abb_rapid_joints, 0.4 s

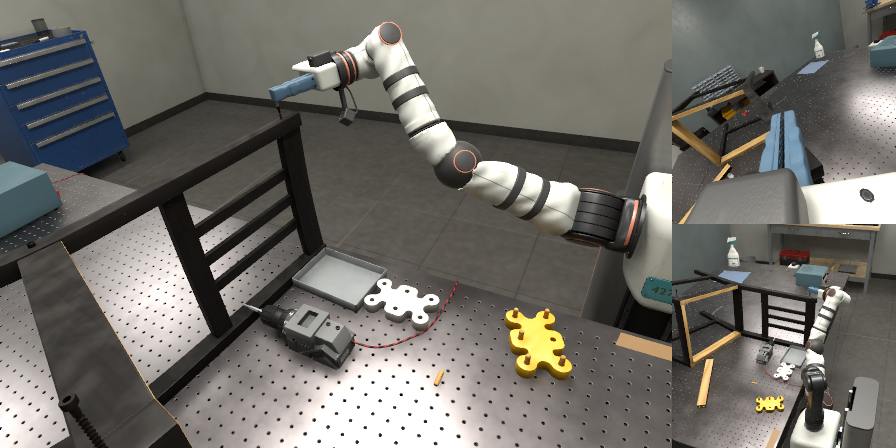R joints 132 60 49 14 -91 -30, 251 -705 375, 86 -51 -10, -52 -84 -14, 3. Torso joints 509. Camera 876 -182 627, -68 -47 -56, -51 86 -10
MoveAbsJ [131.8,60.1,49.4,14.0,-91.2,-30.1], vmax, fine, tool0;
g_MoveTo 2.8;
Set_torso [509.1];

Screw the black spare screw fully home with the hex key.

MoveAbsJ [102.4,61.4,69.1,2.0,-86.0,-5.4], vmax, fine, tool0;
g_MoveTo 0.0;
